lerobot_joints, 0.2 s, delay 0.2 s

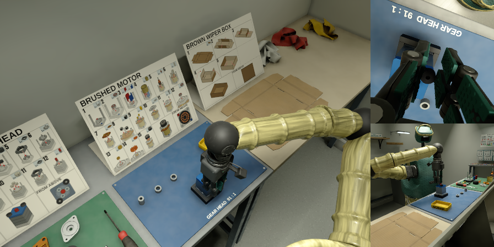R joints 107 49 101 132 -66 -99 -115, 488 -119 111, 1 0 -100, -36 93 0, 19. Torso joints 448. Camera 113 147 890, 61 -28 -74, -40 -92 1
{"j1.pos": 107.4, "j2.pos": 48.5, "j3.pos": 100.9, "j4.pos": 131.6, "j5.pos": -65.7, "j6.pos": -99.5, "j7.pos": -114.7, "grip.pos": 17, "t1.pos": 447.7}

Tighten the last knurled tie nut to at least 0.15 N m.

{"j1.pos": 111.5, "j2.pos": 47.5, "j3.pos": 96.3, "j4.pos": 131.3, "j5.pos": -64.9, "j6.pos": -96.4, "j7.pos": -77.4, "grip.pos": 11, "t1.pos": 447.5}
